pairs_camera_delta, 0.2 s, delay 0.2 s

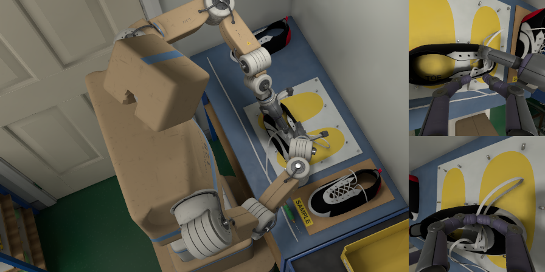R 346 -1 1731, 23 -19 95, 38 92 9, 0, tips 0 -7 130, 0 6 131. L 266 -30 1695, 43 59 68, 37 58 -73, 21, tips 0 19 146, 0 -18 146. Base. Camera 1660, -12 -41 -90

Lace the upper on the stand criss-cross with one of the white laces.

R: position x=+0 y=-2 z=+1 rotation rx=-0.1 ry=+0.0 rz=+0.0 thumb thumb_x=+0 thumb_y=+6 thumb_z=-3 index index_x=+0 index_y=-9 index_z=-5 | L: position x=+14 y=-19 z=+26 rotation rx=-7.5 ry=+1.4 rz=+7.5 thumb thumb_x=+0 thumb_y=+1 thumb_z=+0 index index_x=+0 index_y=-1 index_z=+0 | base forward=+0 left=+0 turn_left=+0.0
